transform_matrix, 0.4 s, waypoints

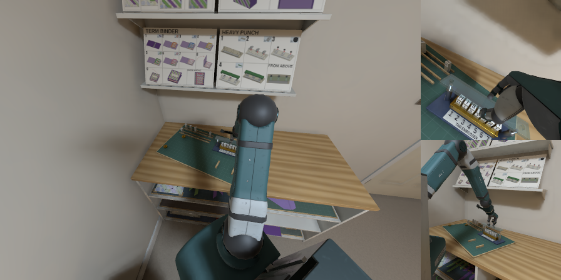R 535 -331 117, 18 11 -98, 61 -79 2, 15, tips 15 26 124, 15 67 125, 6 45 63. Base. Head -30 44. Camera 12 132 770, 63 -36 -69, -50 -87 0
matrix: 0.771 0.613 0.176 0.535 0.603 -0.790 0.108 -0.331 0.205 0.023 -0.978 0.117; gripper: 0.015; thumb: 0.015 0.026 0.124; index: 0.015 0.067 0.125; middle: 0.006 0.045 0.063
base: 0.000 0.000 0.000
head: -0.518 0.759

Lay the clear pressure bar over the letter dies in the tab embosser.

matrix: 0.780 0.599 0.182 0.534 0.588 -0.801 0.113 -0.331 0.213 0.019 -0.977 0.111; gripper: 0.001; thumb: 0.017 0.044 0.119; index: 0.017 0.050 0.120; middle: 0.006 0.044 0.063
